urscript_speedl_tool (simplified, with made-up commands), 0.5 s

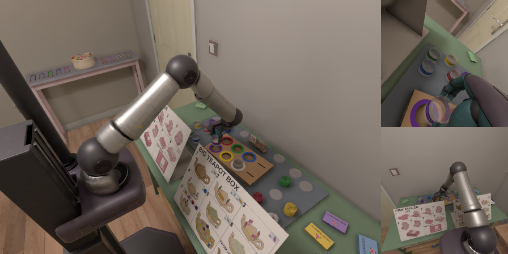R 90 720 794, 1 100 0, -41 0 91, 42, tips 15 18 124, 24 76 126, 6 75 125, -10 43 56, -22 42 51. Base. Camera 816, -4 62 78, 100 7 0

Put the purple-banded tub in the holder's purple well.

speedl(in_tool([0.002, 0.001, 0.017, 0.00, 0.01, -0.01]), a=5)
rq_move(183)
set_thumb([0.000, 0.000, 0.000])
set_index([0.000, 0.000, 0.000])
set_middle([0.000, 0.000, 0.000])
set_ring([0.000, 0.000, 0.000])
set_little([0.000, 0.000, 0.000])
set_base([0.000, 0.000, 0.000])
